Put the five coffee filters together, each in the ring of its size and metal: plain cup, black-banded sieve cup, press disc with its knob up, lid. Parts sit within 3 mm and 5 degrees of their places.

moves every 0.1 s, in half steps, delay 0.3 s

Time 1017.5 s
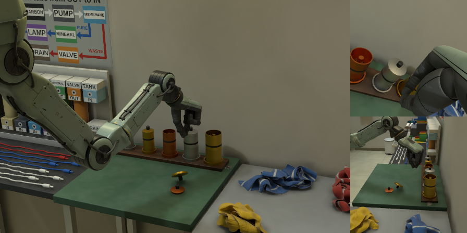C521 R507685693502600503566497575000t520545647i523560648m508554577r487550569e438657606

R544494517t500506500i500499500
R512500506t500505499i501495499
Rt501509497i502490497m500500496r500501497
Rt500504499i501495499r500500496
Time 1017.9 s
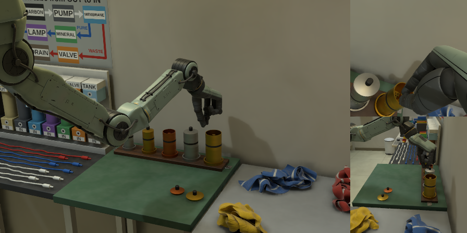C521 R524680700502600502566497575000t520546649i522563651m508553589r487548579e449645613

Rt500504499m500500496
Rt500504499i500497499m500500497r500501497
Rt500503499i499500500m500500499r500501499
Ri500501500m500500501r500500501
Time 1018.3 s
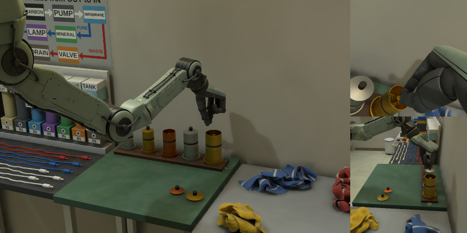C521 R524680700502600503566496575000t519547649i523561650m508553586r487549576e448646613

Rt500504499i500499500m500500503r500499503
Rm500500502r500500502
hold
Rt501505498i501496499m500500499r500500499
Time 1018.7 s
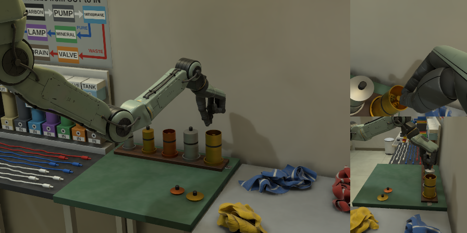C521 R524680700503600503566496575000t519547649i523562650m508553586r487549576e448646613

R500500496t501504498i501497499
R496504487t500496499i500504500m499500500r499500500
R491514471t500486500i498515501m500500503r500500502
R487526449500502500500t500482500i497521501m500500504r500500503
R481534427i497520500r500500503
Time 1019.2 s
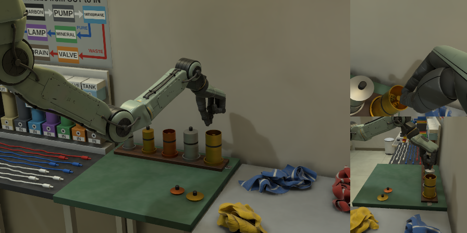C521 R524680700503600503566496575000t519547649i523562650m508553586r487549576e448647612

R476540412500502500500t500492500i499510499
R473544407498504501500t500498500r500500501
R474548404
R474548404498504501500
